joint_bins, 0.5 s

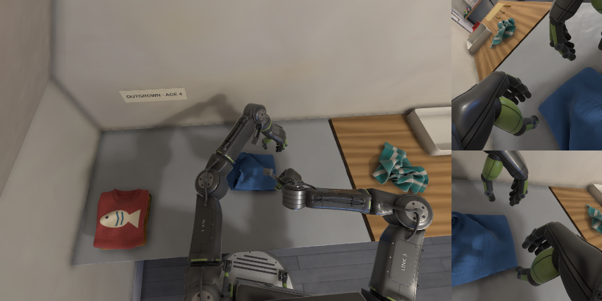R joints 106 16 -96 111 70 -93 129, 455 12 101, 6 23 -97, 87 -49 -6, 36, tips 15 21 125, 21 72 126, 4 73 125, -12 73 122, -27 75 109. L joints 89 10 -68 39 104 -87 -61, 605 51 103, -2 3 -100, 0 100 3, 36, tips 15 -22 124, 21 -72 125, 4 -73 125, -13 -73 122, -27 -76 109. Torso joints 261. Base. Camera 138 180 920, 46 7 -89, 16 -99 0

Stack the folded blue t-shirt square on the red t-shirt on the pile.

118 106 115 106 122 108 189 96 128 128 128 128 128 128 128 128 128 128 128 128 128 128 128 123 124 112 136 127 142 136 95 128 128 128 128 128 128 128 128 128 128 128 128 128 128 128 128 128 128 128
